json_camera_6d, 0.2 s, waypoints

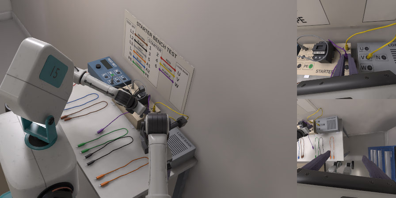R 27 205 1112, 1 53 85, 37 79 -50, 128. L -11 63 1711, 41 27 87, 68 55 -48, 13. Base. Camera 1309, 10 -73 -68
{"right": {"position": [0.027, 0.205, 1.112], "rotation": [0.929, -0.319, 0.187, 0.369, 0.786, -0.495], "gripper": 0.128}, "left": {"position": [-0.011, 0.063, 1.711], "rotation": [0.606, -0.795, -0.039, 0.685, 0.546, -0.483], "gripper": 0.013}, "base": [0.000, 0.000, 0.000]}

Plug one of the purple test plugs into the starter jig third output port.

{"right": {"position": [0.027, 0.206, 1.111], "rotation": [0.929, -0.319, 0.187, 0.369, 0.787, -0.495], "gripper": 0.128}, "left": {"position": [-0.011, 0.063, 1.710], "rotation": [0.606, -0.794, -0.040, 0.683, 0.546, -0.486], "gripper": 0.028}, "base": [0.000, 0.000, 0.000]}
